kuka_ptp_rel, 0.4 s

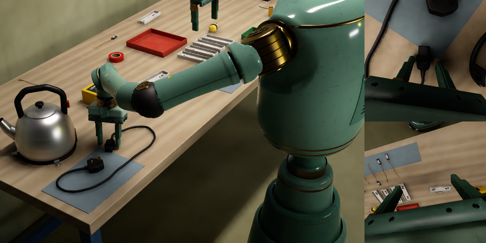R joints 107 30 -92 99 138 -113 106, 461 -114 265, 0 0 -100, 0 100 0, 110. L joints 66 44 -75 75 99 -105 -5, 514 357 19, -7 16 -99, 93 36 0, 48. Torso joints 379. Base. Camera -515 1386 1006, 49 -68 -54, -82 -57 -2

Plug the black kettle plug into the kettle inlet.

L: PTP_REL {A1 1.44, A2 -2.20, A3 -2.19, A4 -1.34, A5 0.12, A6 -4.12, A7 4.51}
